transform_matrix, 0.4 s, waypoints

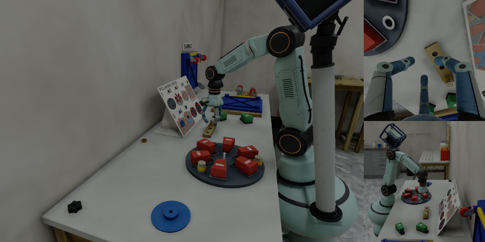R 337 -162 95, -1 1 -100, 50 -87 -2, 47, tips 0 -31 147, 28 16 146, -27 15 146. Base. Camera 152 868 499, 31 -88 -36, -94 -33 0
matrix: 0.867 0.498 -0.012 0.337 0.498 -0.867 0.011 -0.162 -0.005 -0.015 -1.000 0.095; gripper: 0.047; thumb: 0.000 -0.031 0.147; index: 0.028 0.016 0.146; middle: -0.027 0.015 0.146
base: 0.000 0.000 0.000

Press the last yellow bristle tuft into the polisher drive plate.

matrix: 0.867 0.498 -0.011 0.364 0.498 -0.867 0.000 -0.294 -0.010 -0.005 -1.000 0.076; middle: -0.028 0.016 0.146
